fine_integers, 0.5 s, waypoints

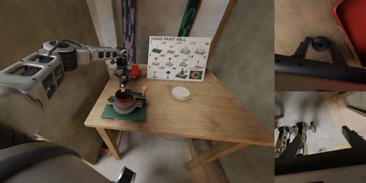R 269 -380 155, 0 0 -100, 0 -100 0, 110. L 566 348 14, 0 1 -100, 94 -34 0, 54. Base. Head 25 42. Camera 116 35 412, 67 31 -67, 42 -91 0
26931,-37972,15514,31416,1,-3,11000,56571,34843,1402,-25696,-17985,-67,5421,0,0,0,4349,7363

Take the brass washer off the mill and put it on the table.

26932,-37973,15517,31416,1,0,11000,54211,33337,7307,-26298,-17179,-70,5421,-2,-2,-2,4339,7359
